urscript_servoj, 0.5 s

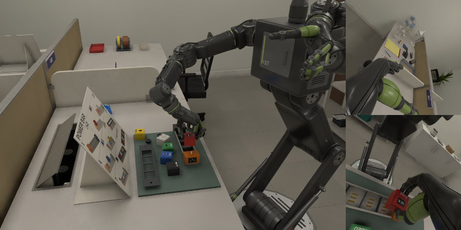R joints 75 16 -91 63 116 -91 -109, 440 -50 116, -3 1 -100, -90 43 3, 40, tips 16 19 124, 23 74 125, 6 74 125, -10 43 56, -22 42 51. L joints 15 124 14 140 -119 78 15, 422 370 557, 99 -6 -14, -1 -94 34, 96, tips 15 12 123, 21 -106 124, 4 -106 125, -13 -107 122, -28 -104 102. Torso joints 440. Base. Camera 929 848 734, -37 -81 -46, -90 43 -1
servoj([1.3101, 0.2774, -1.5882, 1.1035, 2.0331, -1.5927, -1.9028]) # right
rq_move(150) # right
set_thumb([0.016, 0.019, 0.124]) # right
set_index([0.023, 0.074, 0.125]) # right
set_middle([0.006, 0.074, 0.125]) # right
set_ring([-0.010, 0.043, 0.056]) # right
set_little([-0.022, 0.042, 0.051]) # right
servoj([0.2616, 2.1720, 0.2449, 2.4386, -2.0741, 1.3568, 0.2658]) # left
rq_move(0) # left
set_thumb([0.015, 0.012, 0.123]) # left
set_index([0.021, -0.106, 0.124]) # left
set_middle([0.004, -0.106, 0.125]) # left
set_ring([-0.013, -0.107, 0.122]) # left
set_little([-0.028, -0.104, 0.102]) # left
set_torso([0.440])
set_base([0.000, 0.000, 0.0000])

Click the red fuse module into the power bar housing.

servoj([1.3145, 0.2108, -1.6523, 1.0133, 2.0064, -1.6741, -2.1141]) # right
rq_move(189) # right
set_thumb([0.017, 0.040, 0.119]) # right
set_index([0.022, 0.064, 0.123]) # right
set_middle([0.006, 0.064, 0.123]) # right
servoj([0.2622, 2.1734, 0.2472, 2.4369, -2.0708, 1.3560, 0.2638]) # left
set_torso([0.439])
set_base([0.000, 0.000, -0.0001])
